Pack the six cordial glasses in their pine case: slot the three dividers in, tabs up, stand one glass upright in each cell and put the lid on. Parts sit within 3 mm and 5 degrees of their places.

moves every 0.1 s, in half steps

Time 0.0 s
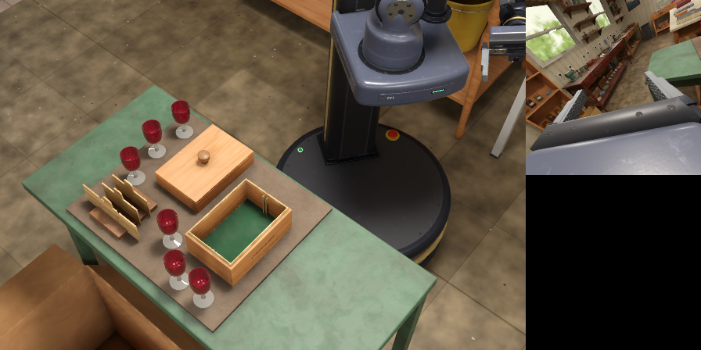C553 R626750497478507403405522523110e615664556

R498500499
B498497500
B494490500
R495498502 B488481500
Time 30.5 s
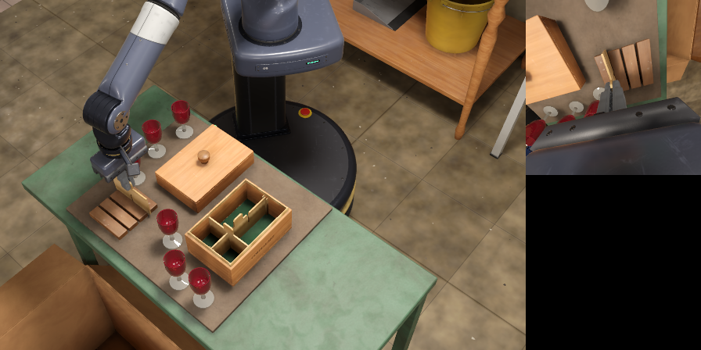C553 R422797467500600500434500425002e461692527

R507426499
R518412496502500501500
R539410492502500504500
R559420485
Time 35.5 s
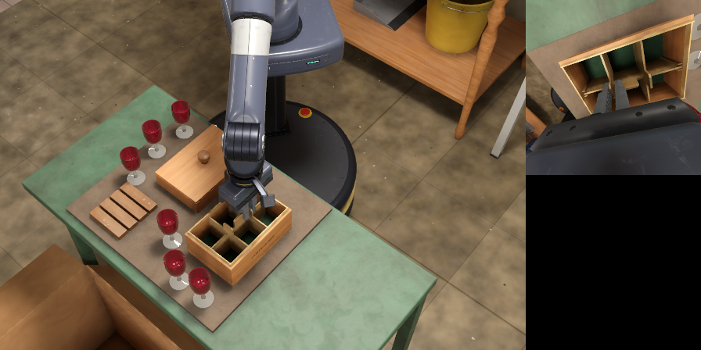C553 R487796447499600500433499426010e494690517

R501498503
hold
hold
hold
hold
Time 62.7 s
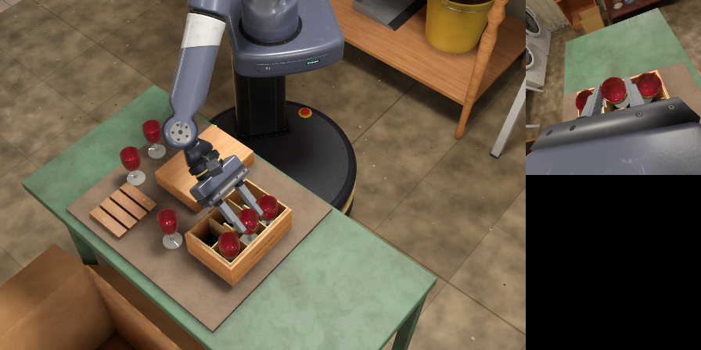C553 R490787435558564450434501425041e476690521

R501526503
R501518503
R499508502
R499502502500500500510
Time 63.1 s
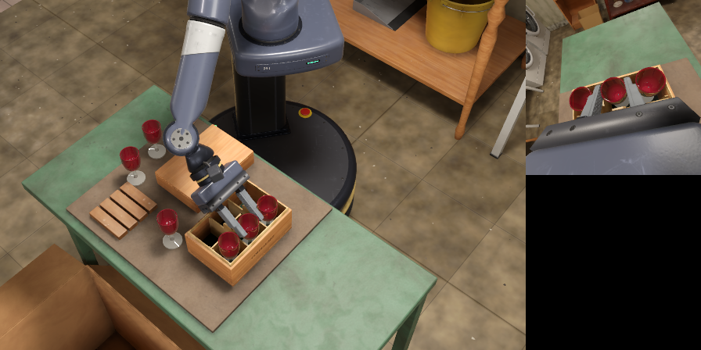C553 R490791435558564450434501425041e476692520

R499498502500500500509
R501498503
hold
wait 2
R499480502
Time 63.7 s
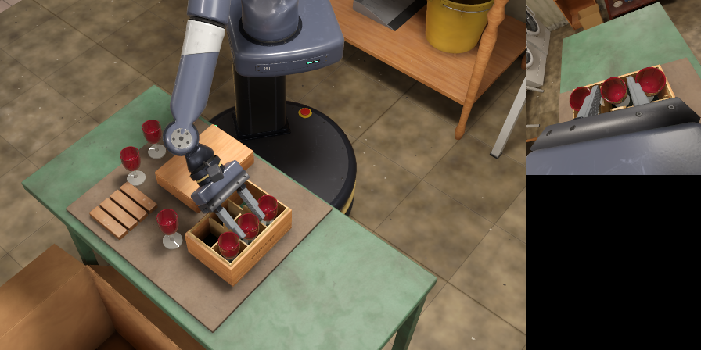C553 R490791435558564450434501425050e476692520

R497460501
R487446502500512500500
R472444505500526500508
R444458510499532502500
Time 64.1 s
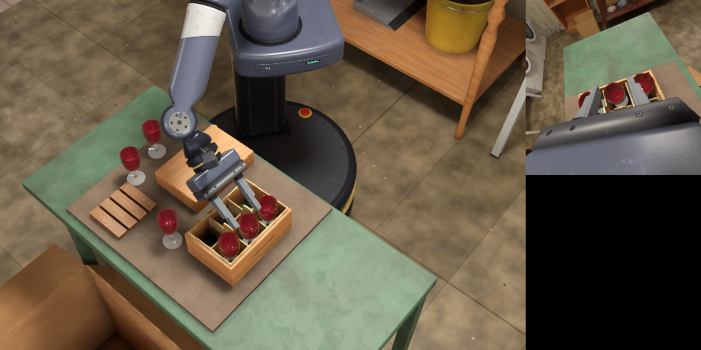C553 R487781435553564444427501432055e477685525

R419480514499532502500
R405494517500534500500
R401498517500534500500
R400498519499534502500
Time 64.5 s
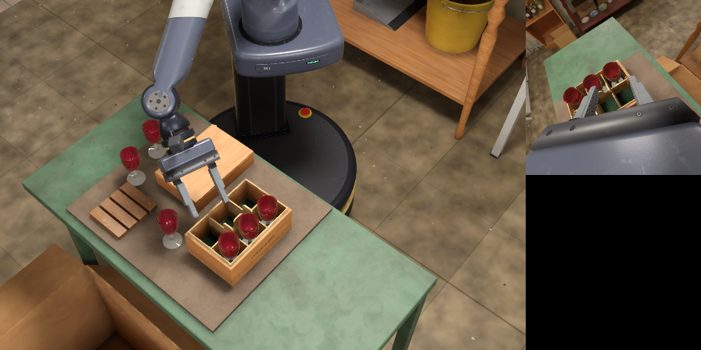C553 R467779438537564433412501453058e472681532

R401500520499534502500
R415510516500532500500
R431522512500532500500
R461528508499524502500
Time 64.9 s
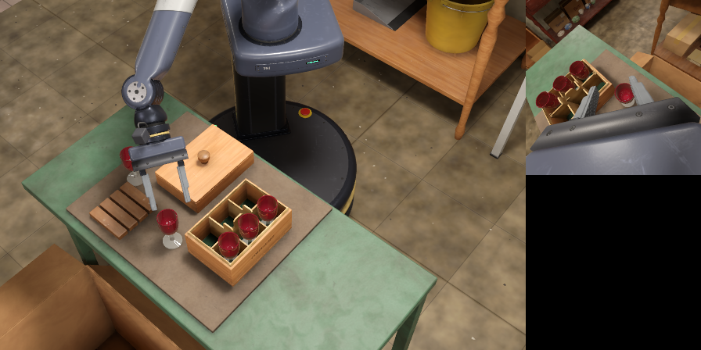C553 R449780441521564426404501473058e467681534

R484526505501516503500
R495516502502508501500
hold
hold
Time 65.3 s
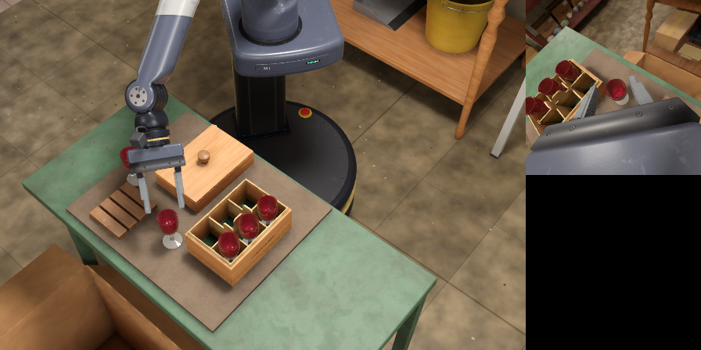C553 R445785442513565425401500483058e466682533

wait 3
R502498501
hold
hold
R502498501
hold
R502502501
R502512497
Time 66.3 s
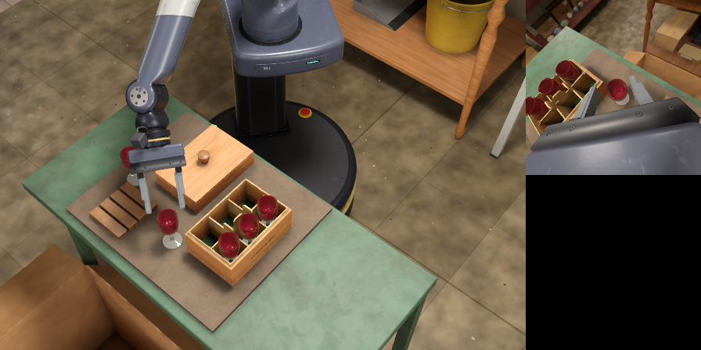C553 R446786442513565425401500483058e466682533

R502522492
R501526489
R502526492
R503522495
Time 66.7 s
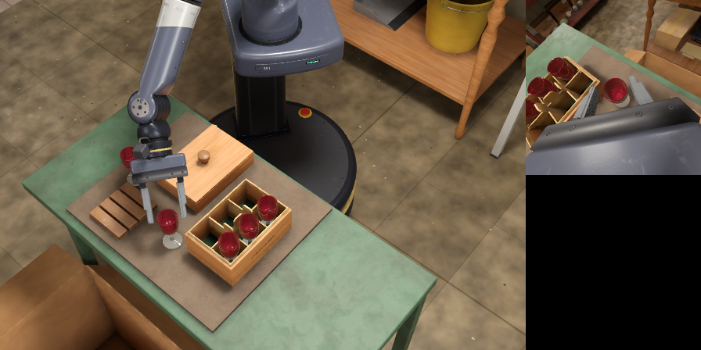C553 R446791440513565425401500483058e465686530

R500518496497500501500
R499510497
hold
hold
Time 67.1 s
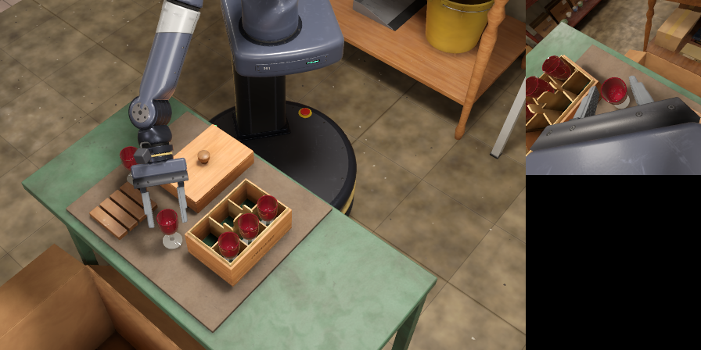C553 R446793439513564424401500483058e465688528

R501498503500500500460
R501498503500500500460
R501498503500500500460
R502498501500500500460
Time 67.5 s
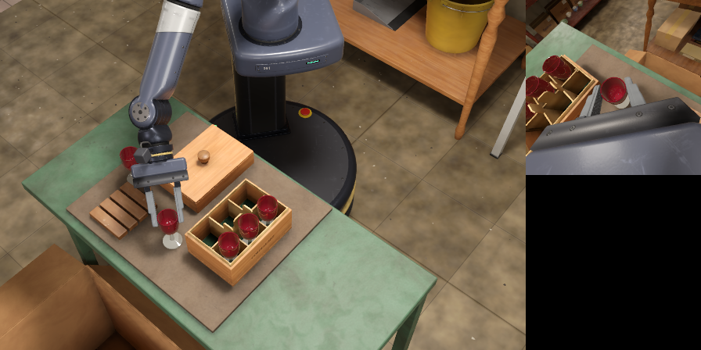C553 R446793439513564424401500483042e465688528

R500498500500500500490
R500498500500500500490
R501498503500500500490
R501498503
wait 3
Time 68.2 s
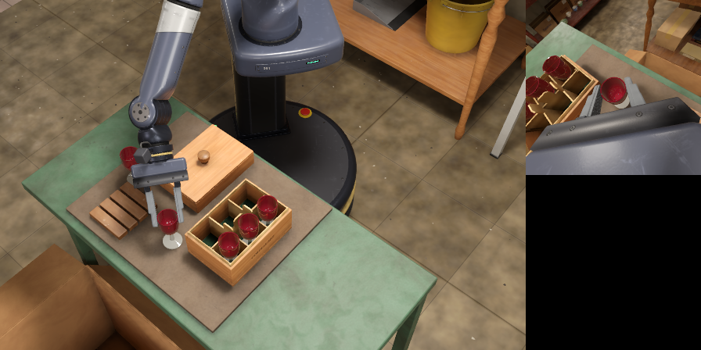C553 R446793439513564425401500483042e465688528

R501482503500498500500
R502464501500494500500
R506446501500484500500
R511432501500476500500
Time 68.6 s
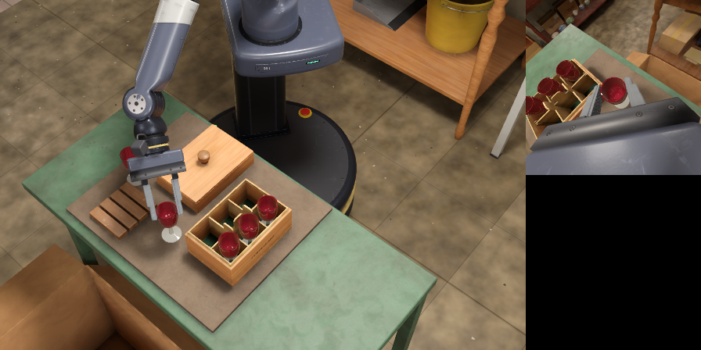C553 R447787439517564425403500477042e465685531

R516426500500472500500
R522428498500468500500
R527434497500466500500
R533442494501468498500
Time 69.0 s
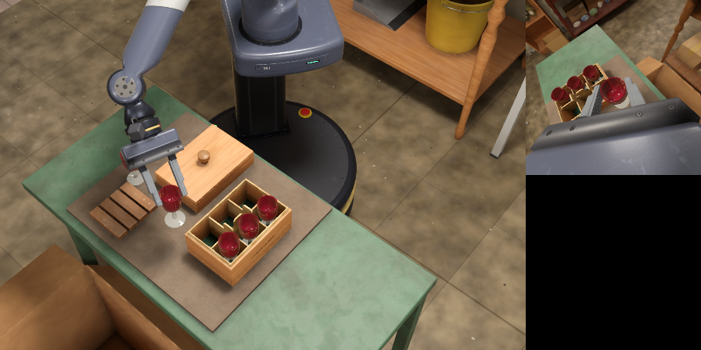C553 R452770438536565433412500453042e467681535

R547452490499468497500
R556466486498468499500
R563482483500470500500
R560498483500474500500
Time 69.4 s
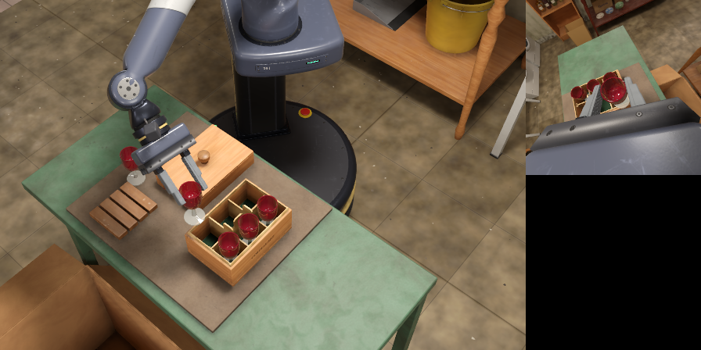C553 R464764434551565443425500434042e469682533

R543510490498480499500
R523514497498486499500
R509510500
R502502501500498500500
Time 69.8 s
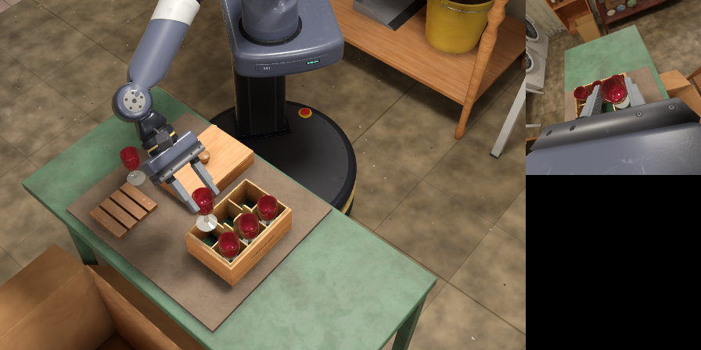C553 R469767433556564447431500428042e469685529

hold
hold
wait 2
R502514501
R502532504
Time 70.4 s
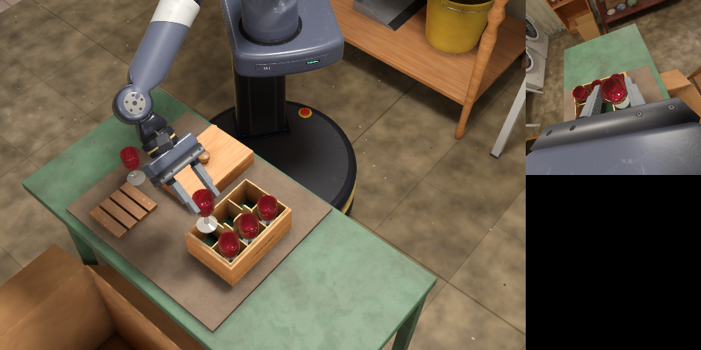C553 R469769433556564447431500427042e469685528

R502552504
R501562503498500499500
R500566500
R499562502
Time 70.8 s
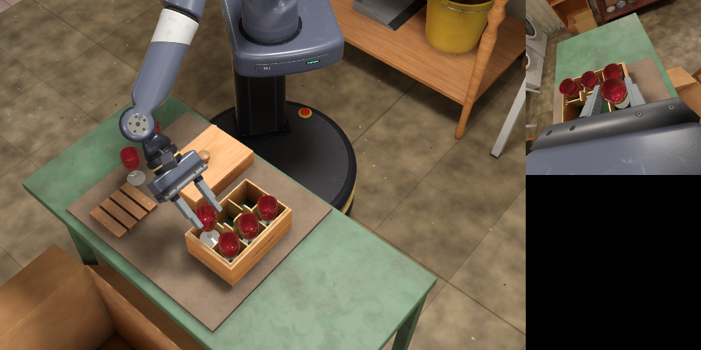C553 R469781433556564447431500427042e467692524

R501548503
R499534502500500500500
R501524503
R501518503
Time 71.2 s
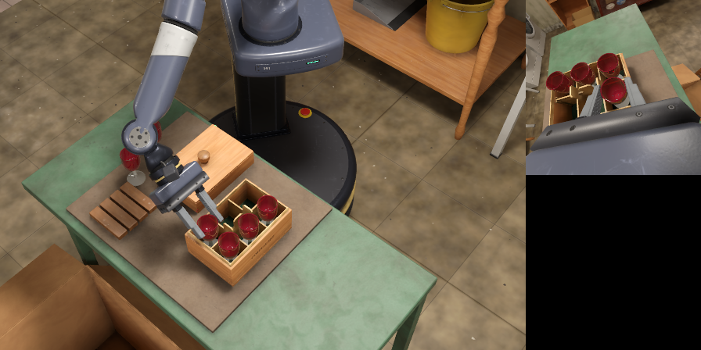C553 R469790433556564447431500427042e465696521

R502510501
R500502500500500500510
R500500500500500500507
hold
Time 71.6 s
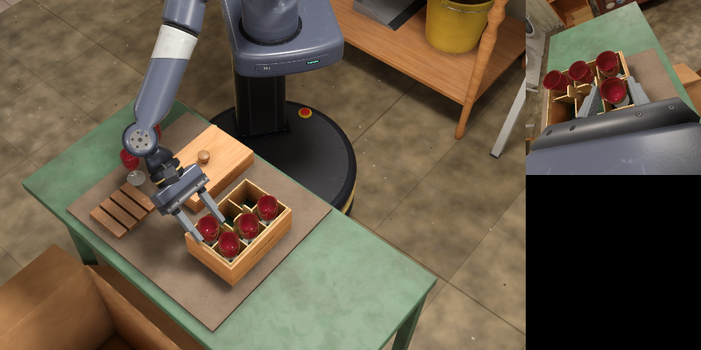C553 R469792433556564448431501427049e465698520

R501498503
hold
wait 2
R501478503
R498458503500502500500
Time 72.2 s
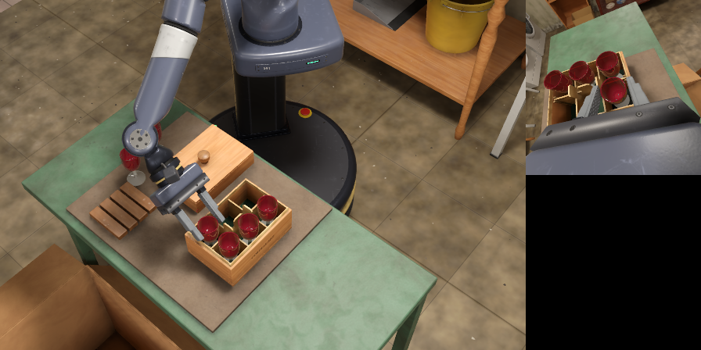C553 R469790433556564447431501427049e465697521

R486452517500514500500
R470462533502528501509
R452476553502536501500
R440492565502536501500
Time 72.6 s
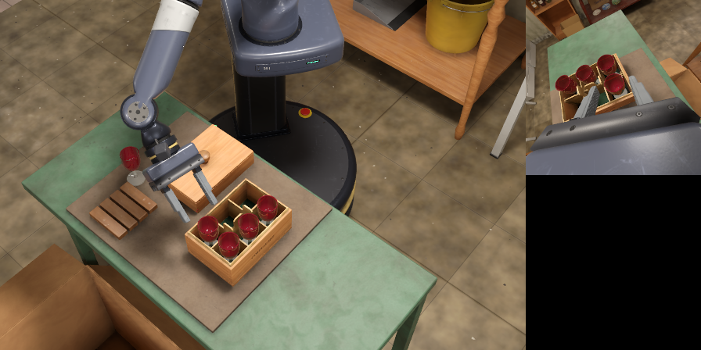C553 R463782440546564439419501441058e466686530

R435500569502536501500
R436500572502536501500
R436500572503536502500
R437500570503534502500
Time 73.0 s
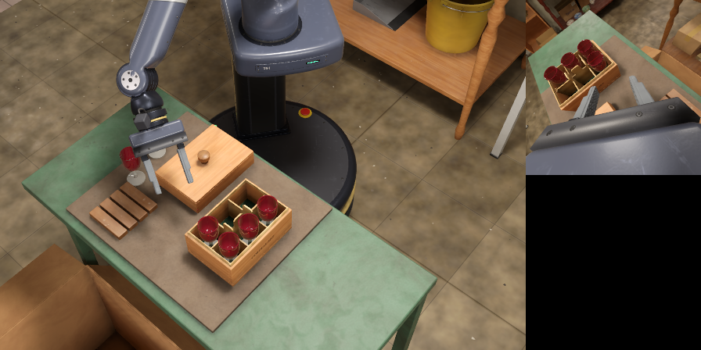C553 R448782456527566429406501465058e464678540

R437500570502534501500
R433500574502538501500
R434500573503538502500
R436500572503536502500
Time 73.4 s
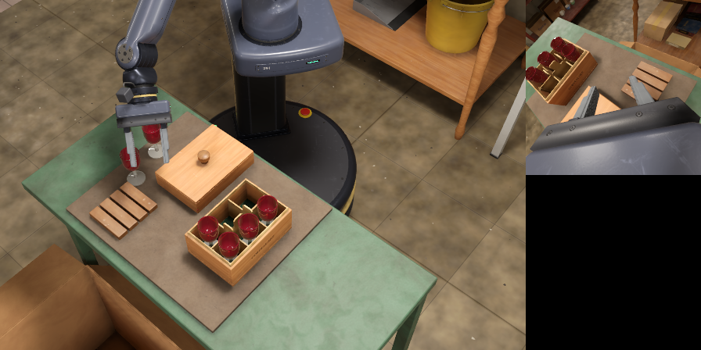C553 R434782472506567426400501492058e463673550

R441502568502532501500
R448504560502530501500
R463512541502524501500
R481518521502518501500
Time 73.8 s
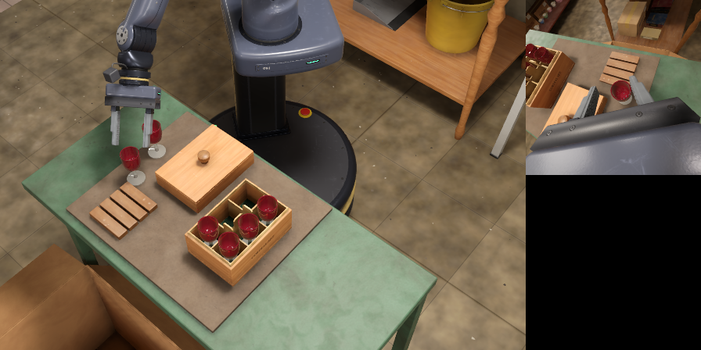C553 R423784484489568427401500515058e461671555

R493514508502510501500
hold
hold
hold
R498510495
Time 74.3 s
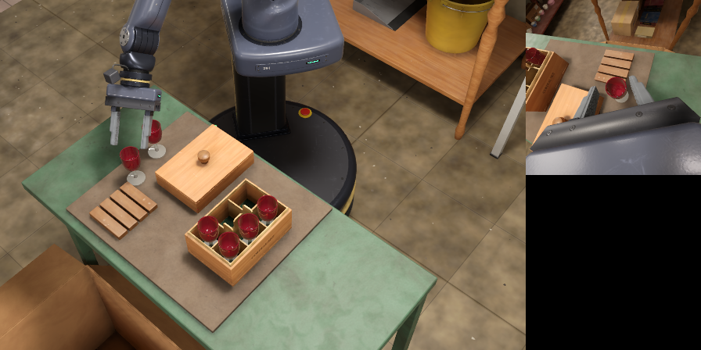C553 R422786485486568428402500519058e461671555

R497522489
R498526487
R499524490500502500500
R499524493
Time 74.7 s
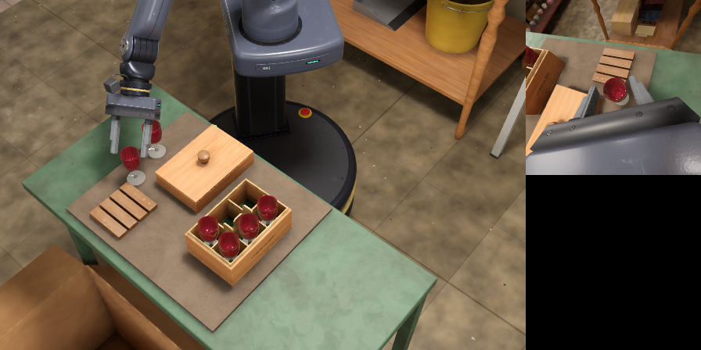C553 R421791483486568428402500519058e458675551

R498520495
R499510497
hold
hold
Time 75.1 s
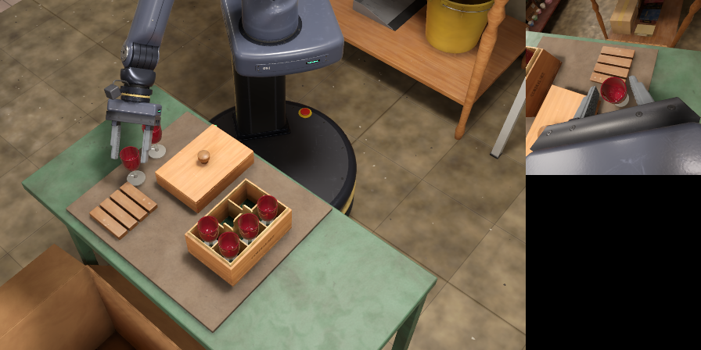C553 R421794482486568428402500520058e456677549

R502500501500500500460
R502500501500500500460
R500500500500500500460
R500498500500500500460
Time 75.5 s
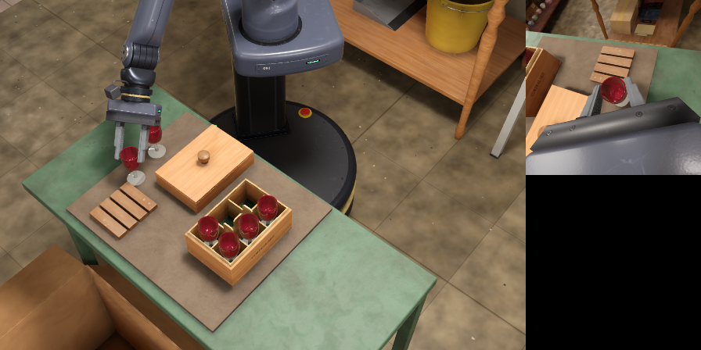C553 R421794482486568428402500520042e456677549

R500500500500500500490
R502500501500500500490
R502500501500500500490
hold
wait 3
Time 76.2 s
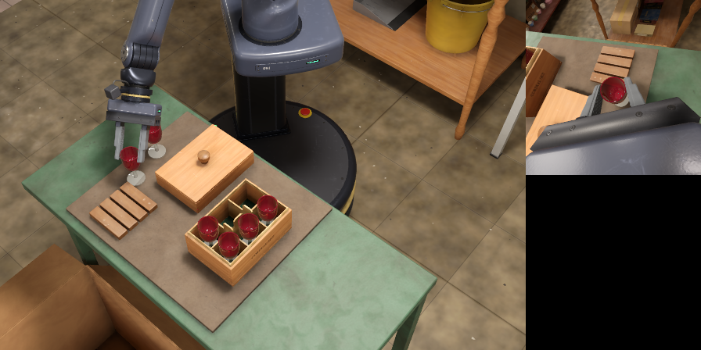C553 R421794482486568428402500520041e456677549

R502480501500496500500
R503460499500492500500
R506438497500484500500
R516426493500474500500
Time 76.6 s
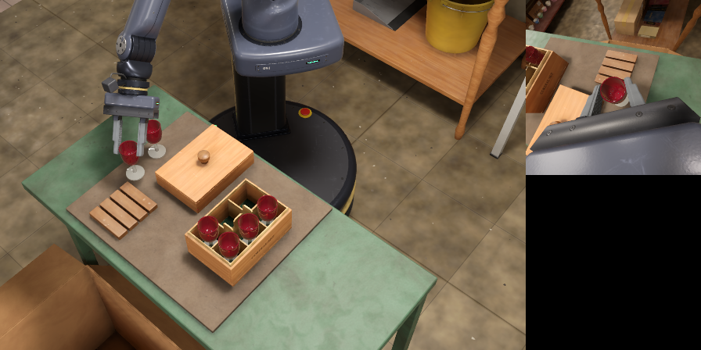C553 R421788482489568428401500515041e459673553

R526420487500468500500
R536426481500466500500
R547438474501466498500
R555448467501464498500
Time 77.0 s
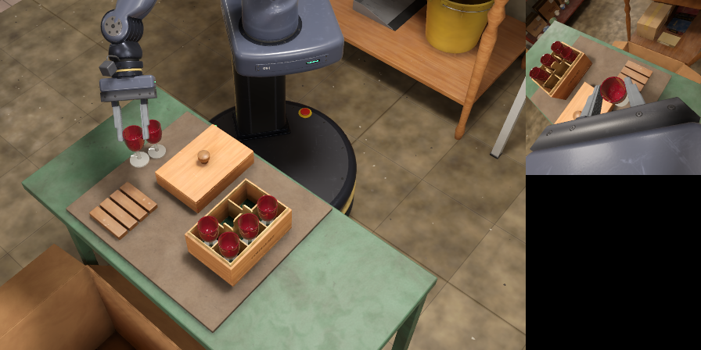C553 R429770477508569428401500489041e466667558

R565462459498464499500
R573472452498466499500
R581484447498468499500
R583492446498468499500
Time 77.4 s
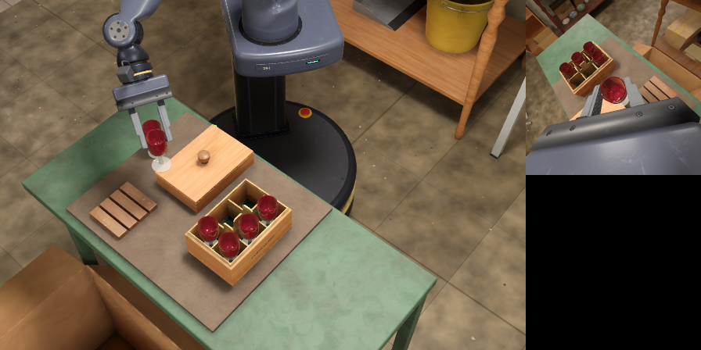C553 R445764467527568432407501463041e470667554

R586498445500468500500
R583498446500470500500
R586500445498468499500
R582500448498468499500
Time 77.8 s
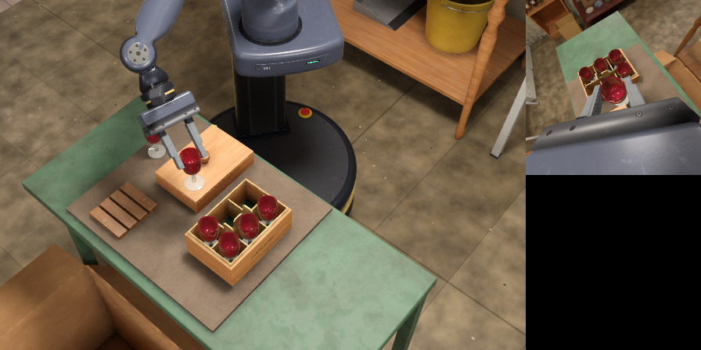C553 R464764454543568441419501442041e473671545

R574504455498472499500
R564506460498474499500
R545510473500480500500
R527510485500486500500
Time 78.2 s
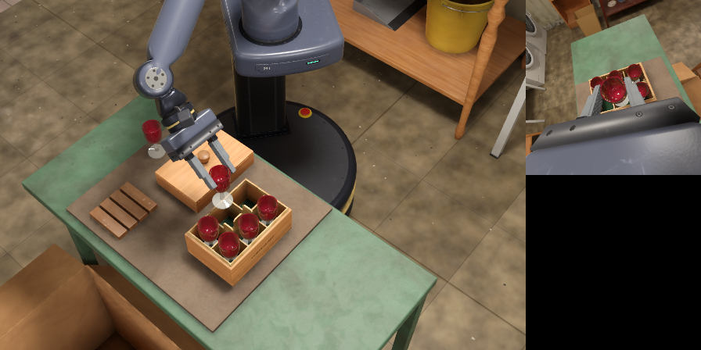C553 R477766445553568450431501427041e475676537

R513506494
hold
hold
hold
hold
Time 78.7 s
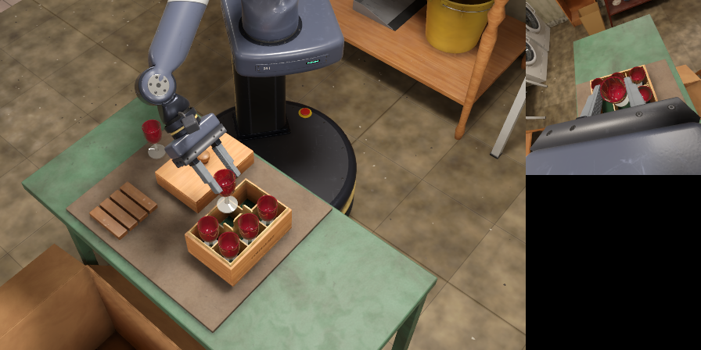C553 R479767444555568452434501425041e475677535

hold
R498498503
hold
hold
hold
